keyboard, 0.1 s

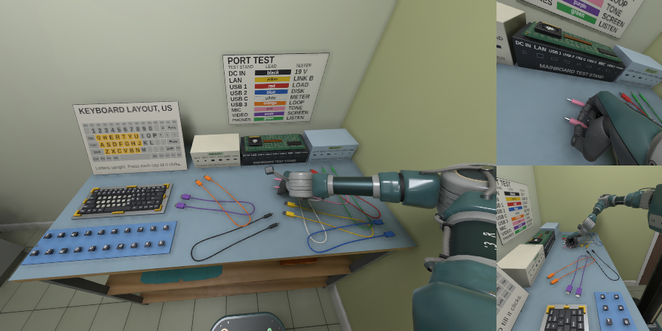R 133 572 426, -25 96 10, 38 0 93, 0, tips 18 35 106, 19 55 108, 6 43 74, -10 40 66, -21 39 60. Base. Head -4 45. Camera 569, 0 71 70, 100 0 0

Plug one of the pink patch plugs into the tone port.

> a1 r13 thumb 0 4 -4 index 1 -4 -5
